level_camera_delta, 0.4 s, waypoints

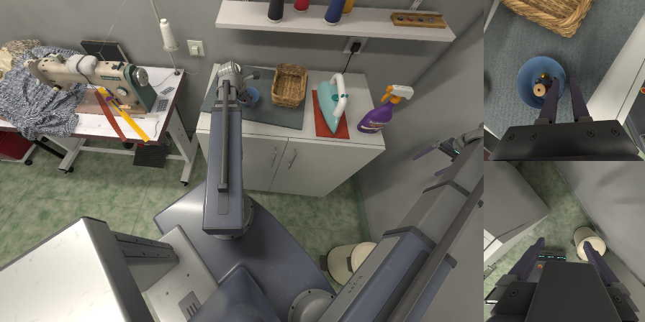R 748 680 339, 0 100 0, 64 0 -77, 80. L 42 652 655, 37 88 29, 38 14 -91, 20. Camera 710, 0 88 47, 100 0 0

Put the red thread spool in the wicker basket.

R500500500 L481476524495503474524
